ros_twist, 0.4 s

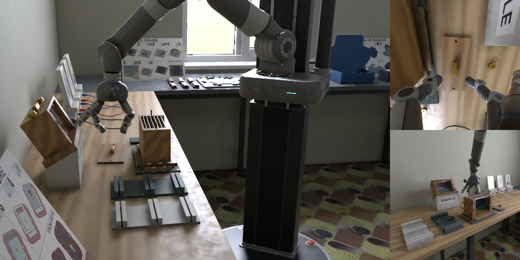R 347 -517 104, 2 -3 -100, 48 -88 4, 51, tips 0 -41 176, 30 124 157, 0 34 178, -30 124 157. Base. Camera 1735 383 596, -88 -36 -29, -39 92 2

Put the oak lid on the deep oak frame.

twist: {linear: {x: 0.001, y: -0.001, z: -0.040}, angular: {x: 0.00, y: 0.00, z: 0.00}}
gripper: {position: 0.039}
thumb: {thumb_x: 0.000, thumb_y: 0.014, thumb_z: 0.000}
index: {index_x: 0.000, index_y: -0.001, index_z: -0.002}
middle: {middle_x: 0.000, middle_y: -0.017, middle_z: 0.000}
ring: {ring_x: 0.000, ring_y: -0.001, ring_z: -0.002}
cmd_vel: {linear: {x: 0.000, y: 0.000}, angular: {z: 0.000}}
